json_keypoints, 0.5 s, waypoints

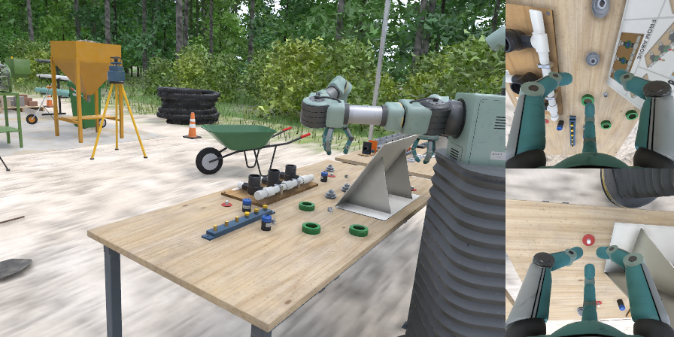R 502 88 143, -5 2 -100, -56 83 4, 25, tips 0 -20 147, 18 10 146, -18 10 146. L 277 498 196, 0 -1 -100, 10 -100 1, 67, tips 0 49 147, 33 -19 147, -33 -19 147. Base. Camera -1298 616 484, 96 12 -24, 14 -99 6
{"right": {"points": [508.4, 86.0, 263.0, 514.5, 69.4, 142.2, 489.7, 106.6, 144.1], "thumb": [0.0, -20.5, 146.5], "index": [17.7, 10.0, 146.3], "middle": [-17.8, 10.0, 146.3]}, "left": {"points": [276.4, 499.1, 316.5, 281.0, 454.8, 196.8, 272.6, 541.9, 196.2], "thumb": [0.0, 48.6, 147.0], "index": [33.1, -19.0, 147.0], "middle": [-33.4, -19.1, 147.0]}, "base": [0.0, 0.0, 0.000]}

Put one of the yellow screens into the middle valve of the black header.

{"right": {"points": [508.7, 111.9, 173.3, 517.5, 101.0, 52.0, 483.3, 130.0, 55.2], "thumb": [0.0, -20.9, 146.8], "index": [17.6, 10.5, 147.1], "middle": [-17.6, 10.5, 147.1]}, "left": {"points": [152.1, 602.3, 261.3, 156.0, 577.1, 141.2, 148.3, 628.3, 141.4], "thumb": [0.0, 24.7, 146.1], "index": [19.2, -11.3, 146.1], "middle": [-19.4, -11.4, 146.1]}, "base": [-0.1, 0.0, 0.000]}
